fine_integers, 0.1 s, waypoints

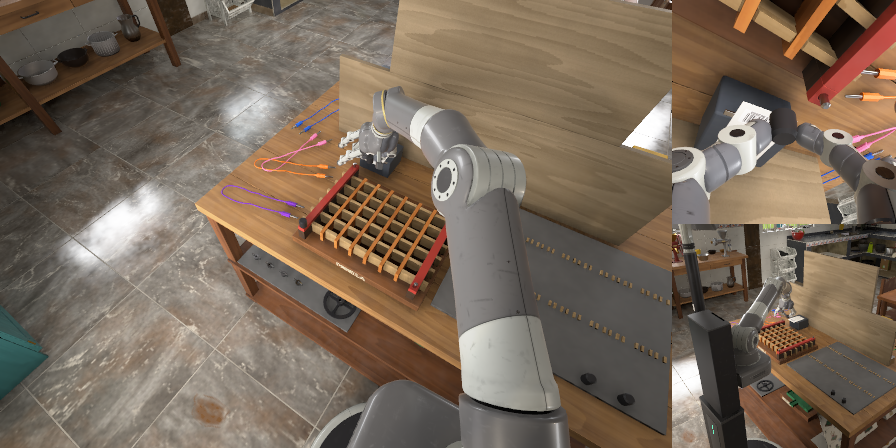R 763 482 147, 32 26 -91, -44 89 10, 17, tips 0 -22 175, 30 96 176, 0 19 177, -30 96 175. Base. Camera 5 193 872, 52 28 -81, 48 -88 0
76313,48219,14698,-6023,26802,2613,1743,0,-2158,17522,3034,9559,17591,0,1915,17716,-3034,9576,17540,0,0,0

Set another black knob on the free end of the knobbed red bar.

76014,51250,13898,-6360,26660,2700,316,0,-620,16905,3034,9541,17602,0,-431,16703,-3034,9555,17534,69,0,6
